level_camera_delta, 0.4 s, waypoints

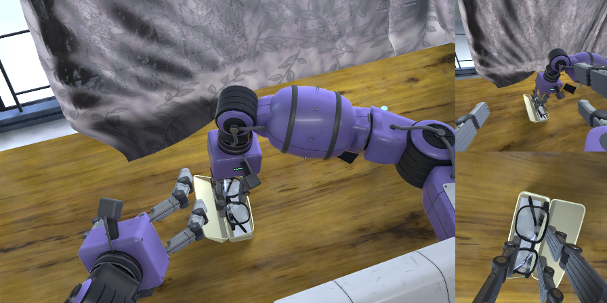R -63 1101 780, -10 99 -2, -98 -10 -18, 33. L -164 803 565, 13 38 92, 94 -33 0, 128. Camera 1154, -5 78 63, 100 6 0

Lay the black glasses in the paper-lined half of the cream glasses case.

R500515500500500500497 L500500500
